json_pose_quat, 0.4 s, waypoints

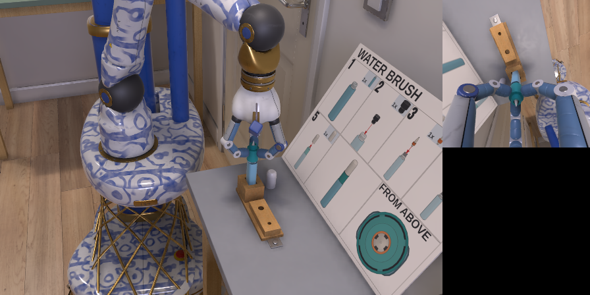R 409 261 111, 0 0 -100, -68 -73 0, 18, tips 0 -17 132, 15 8 132, -15 7 132. Base. Camera 1104 88 633, -80 13 -58, 15 99 1
{"arm": {"position": [0.409, 0.261, 0.111], "rotation": [0.002, 0.931, -0.366, 0.000], "gripper": 0.018, "thumb": [0.000, -0.017, 0.132], "index": [0.015, 0.008, 0.132], "middle": [-0.015, 0.007, 0.132]}, "base": [0.000, 0.000, 0.000]}

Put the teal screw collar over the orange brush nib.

{"arm": {"position": [0.409, 0.260, 0.111], "rotation": [0.002, 0.987, -0.163, 0.000], "gripper": 0.026, "thumb": [0.000, -0.022, 0.132], "index": [0.019, 0.010, 0.132], "middle": [-0.019, 0.009, 0.132]}}
